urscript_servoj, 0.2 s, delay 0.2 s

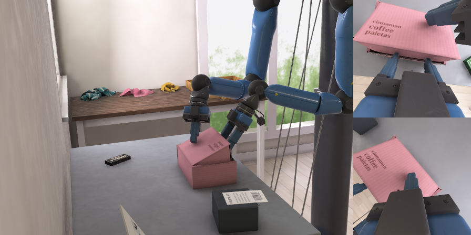R joints -15 7 99 18 -76 -31, 555 -24 125, 41 41 -82, 72 -69 1, 0. L joints -31 -10 115 -10 -73 18, 451 34 111, 55 -13 -82, -24 -97 0, 70. Torso joints 805. Base. Camera 1246 1288 622, -42 -87 -27, -90 44 -5
servoj([-0.2560, 0.1265, 1.7286, 0.3080, -1.3215, -0.5475]) # right
rq_move(255) # right
servoj([-0.5494, -0.1692, 2.0117, -0.1832, -1.2654, 0.3137]) # left
rq_move(64) # left
set_torso([0.805])
set_base([0.000, 0.000, 0.0000])

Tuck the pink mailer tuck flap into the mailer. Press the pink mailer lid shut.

servoj([-0.2531, 0.1196, 1.7255, 0.3120, -1.3222, -0.5523]) # right
servoj([-0.5581, -0.1660, 2.0054, -0.1901, -1.2608, 0.3265]) # left
set_base([0.000, 0.000, -0.0001])
